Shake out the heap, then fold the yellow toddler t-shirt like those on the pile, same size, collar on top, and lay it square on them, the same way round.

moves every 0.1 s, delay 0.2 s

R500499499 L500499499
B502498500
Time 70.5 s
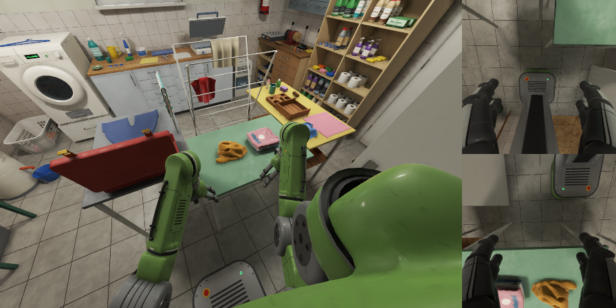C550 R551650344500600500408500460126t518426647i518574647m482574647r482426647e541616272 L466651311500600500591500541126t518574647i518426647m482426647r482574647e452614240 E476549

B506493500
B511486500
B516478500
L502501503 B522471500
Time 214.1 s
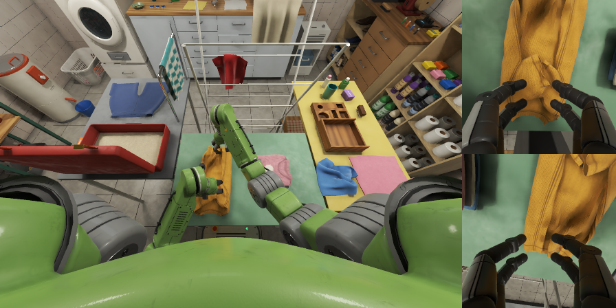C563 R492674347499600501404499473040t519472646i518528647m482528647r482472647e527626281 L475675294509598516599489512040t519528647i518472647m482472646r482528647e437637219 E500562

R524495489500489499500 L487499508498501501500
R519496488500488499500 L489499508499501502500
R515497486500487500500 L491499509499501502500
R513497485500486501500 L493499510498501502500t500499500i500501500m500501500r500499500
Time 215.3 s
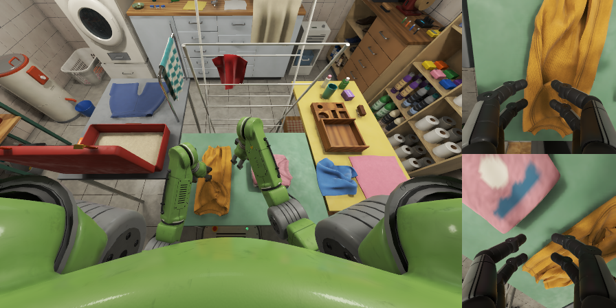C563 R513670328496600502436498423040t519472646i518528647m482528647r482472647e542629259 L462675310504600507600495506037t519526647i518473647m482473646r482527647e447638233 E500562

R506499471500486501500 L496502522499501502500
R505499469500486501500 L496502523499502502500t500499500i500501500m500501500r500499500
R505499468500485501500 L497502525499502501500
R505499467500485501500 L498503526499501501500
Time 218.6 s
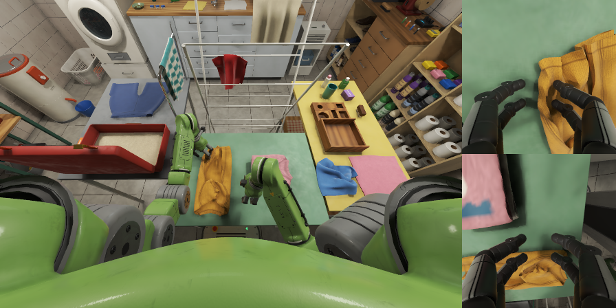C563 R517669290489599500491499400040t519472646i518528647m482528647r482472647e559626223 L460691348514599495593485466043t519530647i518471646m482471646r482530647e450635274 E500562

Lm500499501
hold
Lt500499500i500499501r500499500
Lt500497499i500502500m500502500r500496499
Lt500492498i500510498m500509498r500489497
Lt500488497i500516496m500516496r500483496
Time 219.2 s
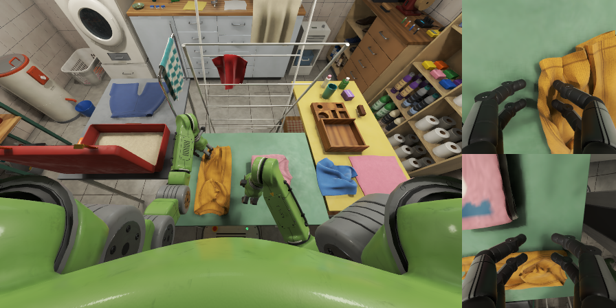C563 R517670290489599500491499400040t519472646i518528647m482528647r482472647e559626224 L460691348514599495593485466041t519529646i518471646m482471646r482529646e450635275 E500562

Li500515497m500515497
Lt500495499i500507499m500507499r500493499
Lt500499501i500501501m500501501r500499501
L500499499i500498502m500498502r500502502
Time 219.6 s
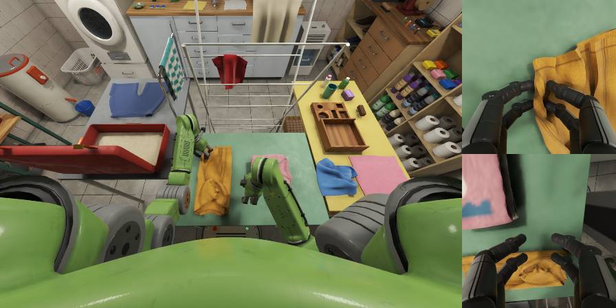C563 R517669290489599500491499400040t519472646i518528647m482528647r482472647e559626223 L461692348514599495593485466015t519517644i518487643m482486643r482514643e450635274 E500562

Lt500504502i500494502m500494502r500506502
Lt500507502i500491502m500491502r500509502
Lt500507502i500491502m500491502r500510502
Li500491502m500492502r500508502
Lt500502500i500492502m500492502r500506501
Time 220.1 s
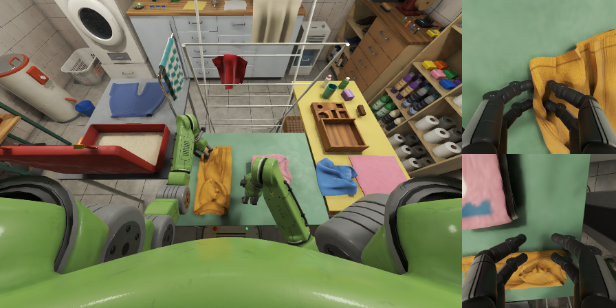C563 R517669290489599500491499400040t519472646i518528647m482528647r482472647e559626223 L461692348515599495593485466023t519521646i518482645m482482645r482519645e450635274 E500562

Li500492502r500503501
Lt500499500i500495502m500495502r500499500
Lt500497499i500501500m500501500r500496499
Lt500494498i500508498m500507498r500491497
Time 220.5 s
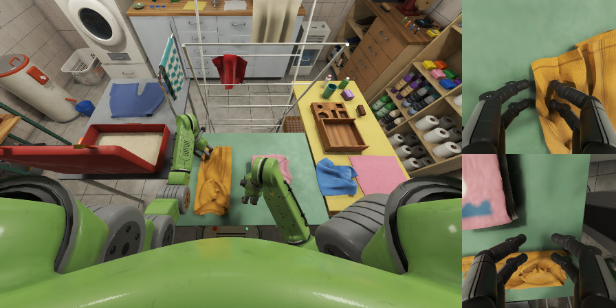C563 R517669290489599500491499400040t519472646i518528647m482528647r482472647e558626224 L461691348514599495593485466032t519525647i518477646m482476646r482527647e450635275 E500562

Lt500490497i500513496m500513496r500487496
Lt500493498i500511497m500511497
Lt500497500i500505500m500505500r500495500
Li500500501m500500501r500500501
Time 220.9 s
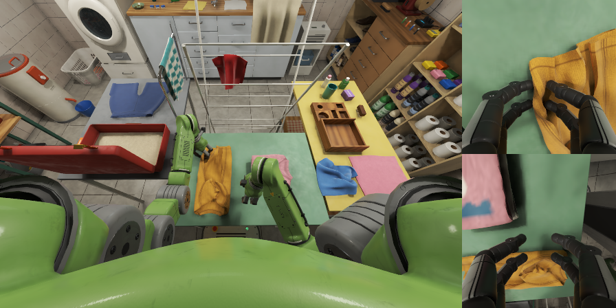C563 R517669290489599500491499400040t519472646i518528647m482528647r482472647e559626223 L461692348514599495593485466013t519516644i518487643m482487643r482515643e450635274 E500562

L501500499t500502502i500497502m500497502r500503502
Lt500504502i500496502m500495502r500505502
Lt500503501i500494502m500494502r500506503
L500501499t500499501i500497502m500498502r500502502
Lt500495499i500504499m500504499r500495499
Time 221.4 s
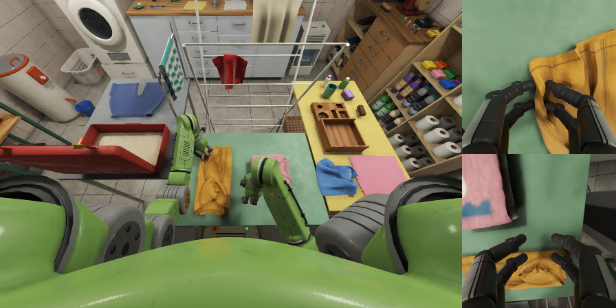C563 R517669290489599500491499400040t519472646i518528647m482528647r482472647e559626223 L461692348515599495593485466015t519518646i518486645m482486645r482516645e450635274 E500562

Lt500490497i500512496m500512496r500487495
Lt500488495i500517493m500517493r500482493
L500501499t500493498i500510497m500510497r500490497
Lt500498500i500503500m500503500r500496500
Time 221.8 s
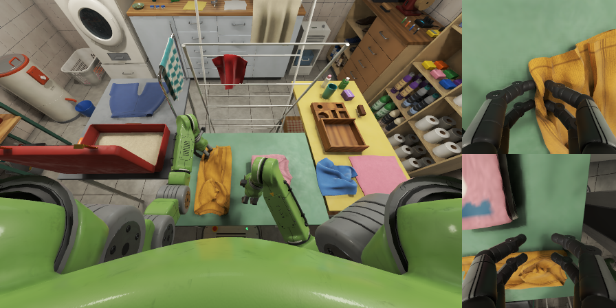C563 R517669290489599500491499400040t519472646i518528647m482528647r482472647e559626223 L461692348515599495593485466009t519514645i518489644m482489644r482513644e450635275 E500562

Lt500497499i500504499m500504499
L501501499t500497499i500504499m500504499
Lt500493497i500510496m500510496r500490496
L501502498t500491497i500512495m500513495r500488495
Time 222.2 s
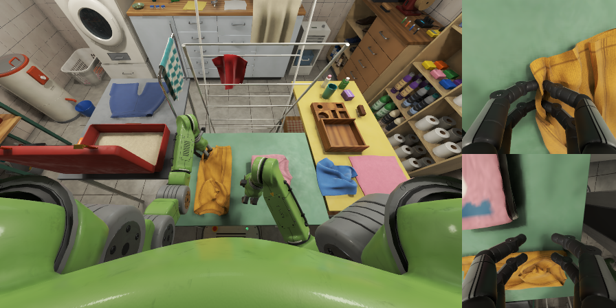C563 R517669290489599500491499400040t519472646i518528647m482528647r482472647e559626223 L461692348514599495593485466003t519511645i518493644m482491644r482509644e450635275 E500562

Lt500488495i500516492m500517492r500484493
Lt500481491i500525486m500525486r500475487
Lt500480489i500527483m500527484r500473484
Lt500479488i500529482m500529482r500471483
Lt500478488
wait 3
L499499499500499501500
L498495499500498502500
L497492499501497502500m500529482
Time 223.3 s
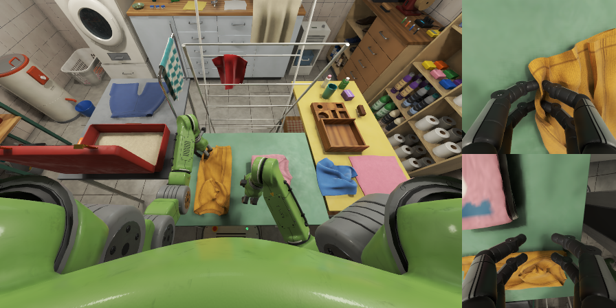C563 R517669290489599500491499400040t519472646i518528647m482528647r482472647e559626223 L461692348514599495593485466001t519510645i518493644m482493644r482508644e450635275 E500562

L497491499501497502500
L497492499500497502500
L497493500500497503500
L497495500501496503500
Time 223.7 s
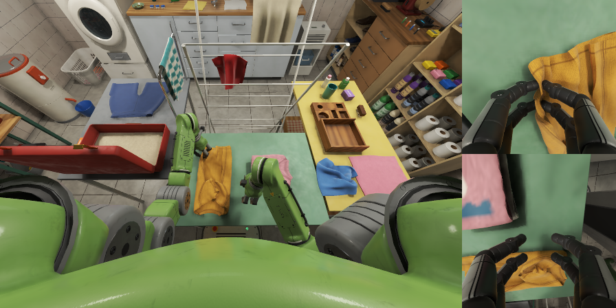C563 R517669289489599500491499400040t519472646i518528647m482528647r482472647e559626223 L460689348512599496595488470001t519510645i518493644m482493644r482508644e450635274 E500562

L497496499501495503500
L496496499501494503500
L495495500501494502500
L495495500500494503500i500530481
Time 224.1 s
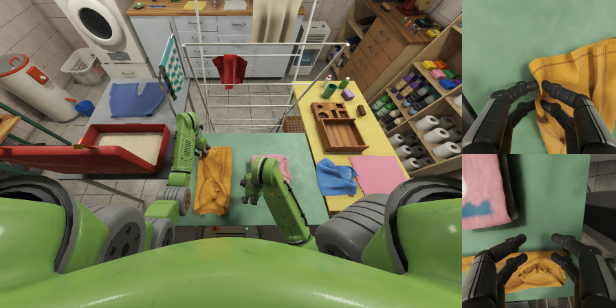C563 R517669290489599500491499400040t519472646i518528647m482528647r482472647e559626223 L458687348507600497597492477001t519510645i518493644m482493644r482508644e451635273 E500562

L495496500500495503500
L496497500501495503500
L495498500501494503500
L495498500501494503500
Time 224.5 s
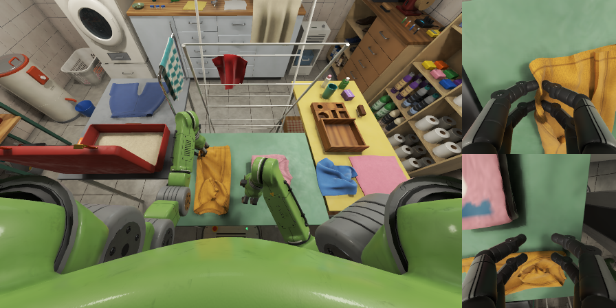C563 R517669290489599500491499400040t519472646i518528647m482528647r482472647e559626223 L456686348503600499599497486001t518510645i518493644m482493644r482508644e451635273 E500562

L494498500501495502500
L496499499500497501500
hold
hold
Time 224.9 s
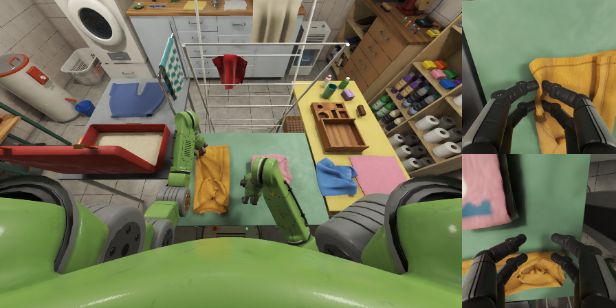C563 R517669290489599500491499400040t519472646i518528647m482528647r482472647e559626223 L454685349500600500600500493001t518510645i518493644m482493644r482508644e450635273 E500562

L501499499500500501500
L504498499501500502500
L507496500501499504500
L508496500500499505500
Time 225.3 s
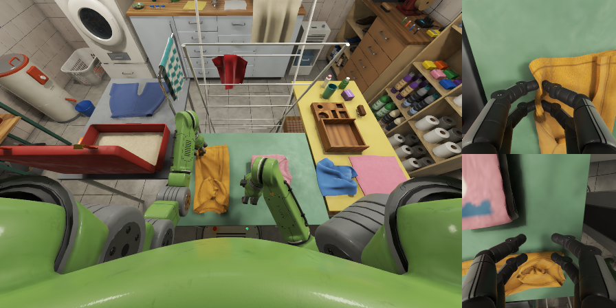C563 R517669290489599500491499400040t519472646i518528647m482528647r482472647e559626223 L454685349499600500600501493001t518510645i518493644m482493644r482508644e451635273 E500562

L508497499500499505500
L508498499500499504500
L507498499500498504500
L507498500500498505500
